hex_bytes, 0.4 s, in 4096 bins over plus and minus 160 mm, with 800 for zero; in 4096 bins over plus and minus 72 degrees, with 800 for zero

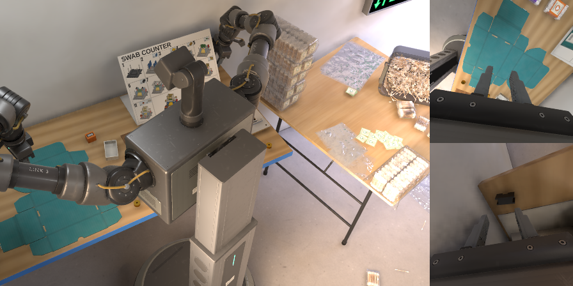R 82 1488 1737, -25 96 11, 35 20 -92, 49. L -527 1245 921, 0 100 0, -69 0 72, 32. Base. Camera 1557, 4 77 64, 100 -5 0

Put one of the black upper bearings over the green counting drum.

80D8098538008008008DD800800800800800800B49800800800
